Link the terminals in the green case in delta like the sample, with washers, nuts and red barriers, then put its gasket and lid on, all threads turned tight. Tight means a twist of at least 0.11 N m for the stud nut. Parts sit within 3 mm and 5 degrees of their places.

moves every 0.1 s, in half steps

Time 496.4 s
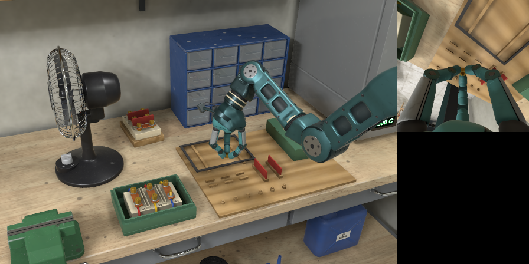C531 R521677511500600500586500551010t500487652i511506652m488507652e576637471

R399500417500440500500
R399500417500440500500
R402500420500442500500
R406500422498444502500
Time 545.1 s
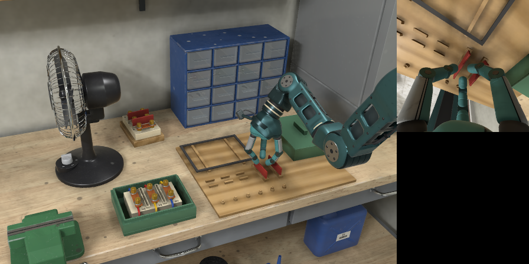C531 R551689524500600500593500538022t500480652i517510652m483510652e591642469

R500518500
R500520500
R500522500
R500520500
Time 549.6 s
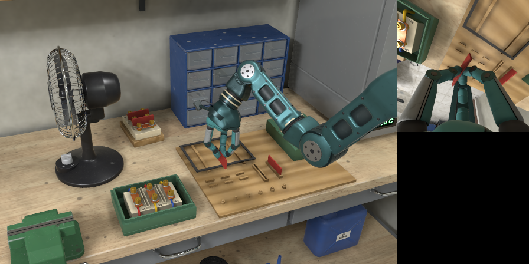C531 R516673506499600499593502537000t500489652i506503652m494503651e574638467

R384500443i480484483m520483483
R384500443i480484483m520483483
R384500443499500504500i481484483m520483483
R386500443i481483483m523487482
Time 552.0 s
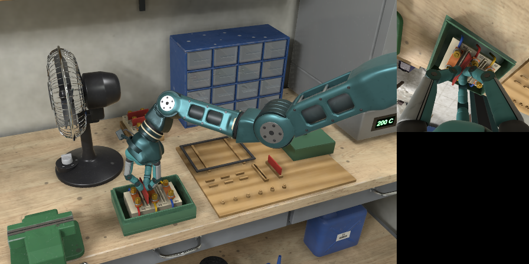C531 R467682482496600499593504537000t500489652i505503652m495503651e545621461

R498508500
R500508500
R500510500
R502510500
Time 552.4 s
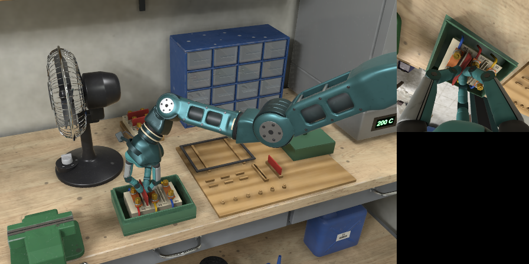C531 R467684482496600499593504537000t500489652i505503652m495503651e545620461

R500508500
R500506500
Rt500521487
hold
hold
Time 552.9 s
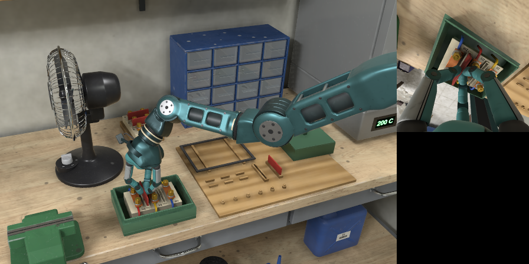C531 R467685482496600499593504537000t500488652i505503652m495503651e545620461

Rt500519489i479488483m520489485
Rt500510494i490494492m509495493
Rt500499499i504502499m496502500
Rt500495500i509505501m491505502
Rt500495500
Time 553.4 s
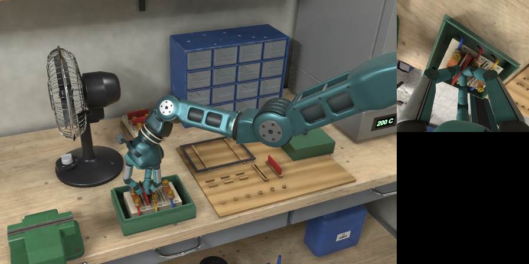C531 R467685482496600499593504537007t500486652i509505651m491505651e545620461

Ri507504502m494504502
Ri503502501
Rt500500501
R502496500
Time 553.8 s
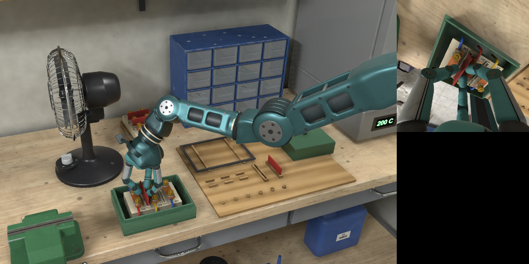C531 R467685482496600499593504537016t500482652i513508652m487508652e544620461

R502486500t500501500i503502501m498501501
R502480500
R500476500i501500500
R500484500
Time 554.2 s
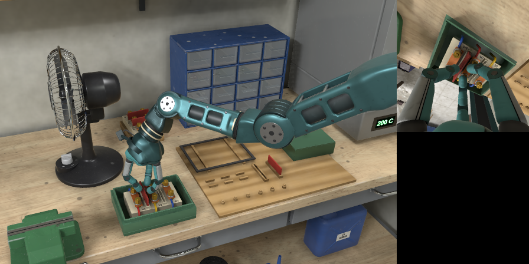C531 R467682482496600499593504537018t500483652i516509653m485509653e545621461

R498492500i499499500m500500499
hold
hold
hold
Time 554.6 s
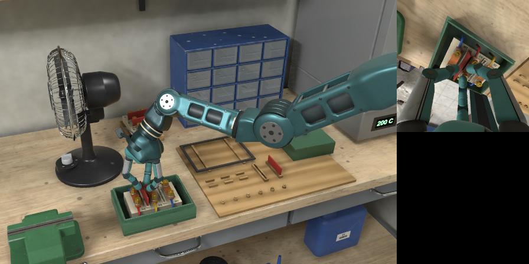C531 R467681482496600499593504537017t500483652i515509653m485509652e545621461

hold
hold
hold
hold
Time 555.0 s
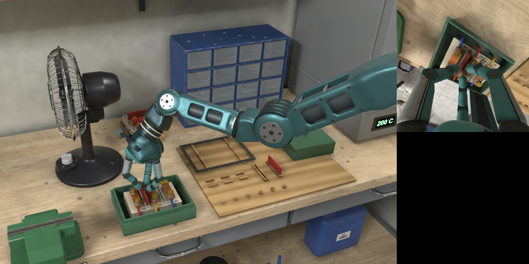C531 R467681482496600499593504537017t500483652i515508653m485509652e545621461

hold
R508488503t500499500i501501500m499501501
R521478510500500498500t500497500i502501500m498501501
R552476525
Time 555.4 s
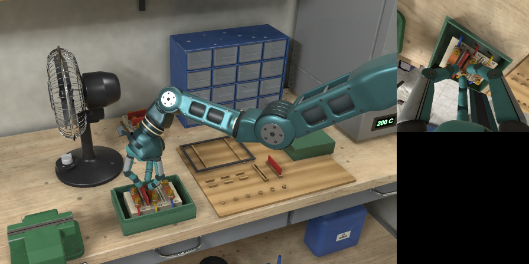C531 R468679483496600499593504537019t500482652i515509653m484509653e546622461

R582482539
R605490551
R614496557
R618500557500500498500
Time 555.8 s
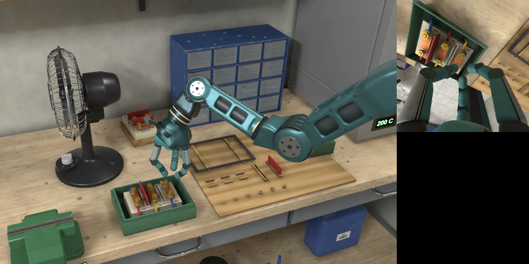C531 R488676492496600499593504537022t500480652i516510653m484510653e560632463

R618502557
R616502557501500496500
R616502557
R616500557
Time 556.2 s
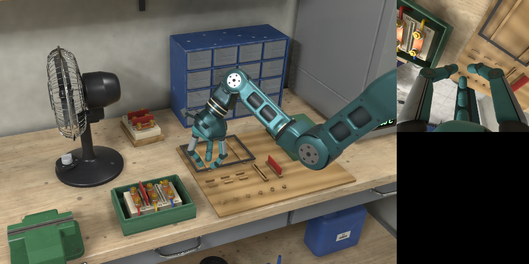C531 R512676504498600500593502537022t500480652i516510653m483510653e573639465

R616500559
R617500559
R616500557501500496500
R616502557
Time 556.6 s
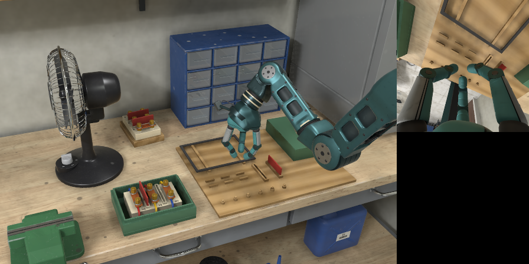C531 R536676516498600500593502537022t500480652i517510653m483510653e584641468

R614504557
R605512551
R592522545
R563536532501498496500
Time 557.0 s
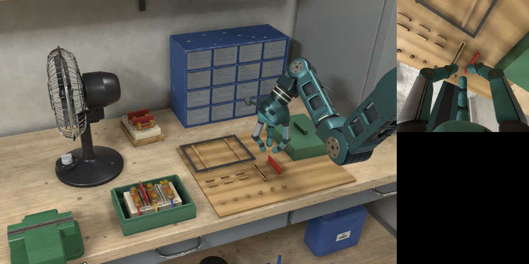C531 R558679526498600500593502537022t500480652i517510653m483510653e593641472

R537546519
R513542506
R504528501
R498514500
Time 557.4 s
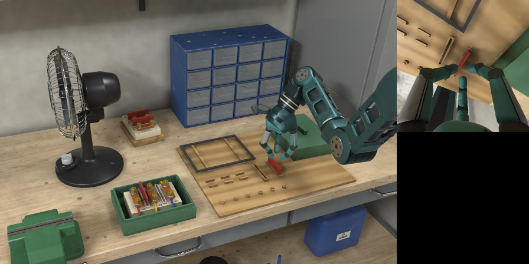C531 R563687528500600500593500538022t500480652i517510653m483510653e595641472

R500504500
R500500500
hold
hold
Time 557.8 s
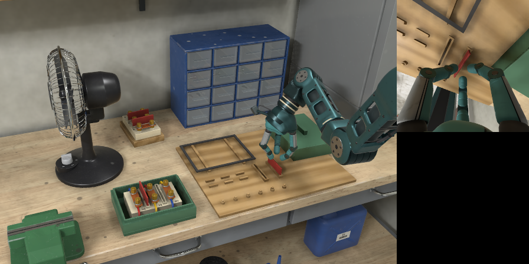C531 R563687528500600500593500538022t500480652i517510653m483510653e595641472

R500506500
R500510500
R502514500
R502514500
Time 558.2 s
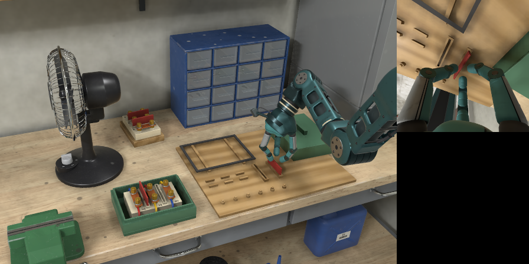C531 R563689529500600500593500538022t500480652i517510653m483510653e595641472

R502518500
R500520498
R500522500
R500520500
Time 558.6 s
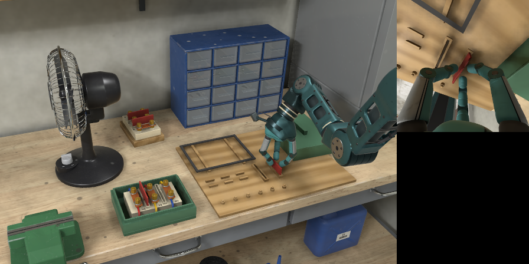C531 R563694528500600500593500538022t500480652i517510653m483510653e595642471

R500512500
hold
hold
Rt500503500i497498500m503498500
Rt500505500i495497500m505497500
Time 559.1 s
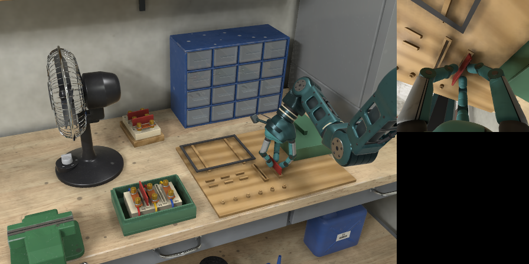C531 R563694529500600500593500538021t500481652i516509653m484509653e595642471

Rt500505500
Rt500505500i495497500m505497500
Rt500505500i495497500m505497500
Rt500505500i495497500m505497500
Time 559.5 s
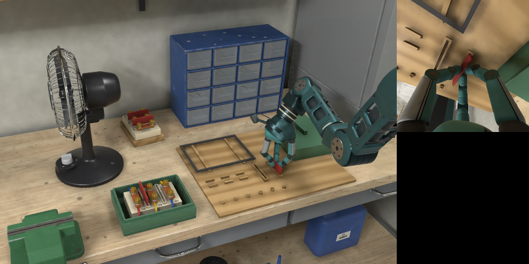C531 R563694529500600500593500538008t500487653i510506653m490506653e595642471

Rt500500499i494497499m502499499
Rt500505498i494496497m506496497
R500502500t500513493i485491490m516491490
Rt500521488i478487483m523486483
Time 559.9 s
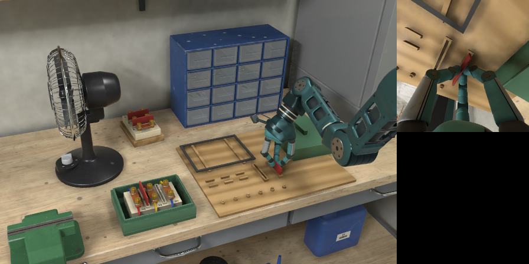C531 R563695529500600500593500538002t500488653i507504653m493504652e595642471

R500500500t500523486i476486480m524486480
R500494500m523486481
R500486500i477486482
R500478500t500522487i478486482m522486483
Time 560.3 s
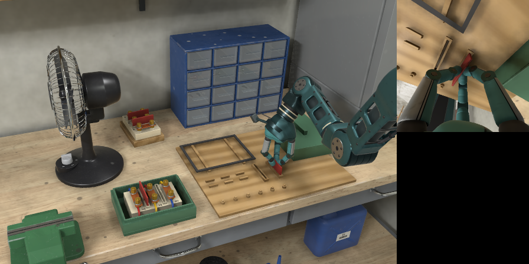C531 R563694528500600500593500538000t500489652i506503652m494503651e595642471

R500474500
R500476500i478486482m522486483
R500480500i478486482m522486483
Ri478486482m522486483
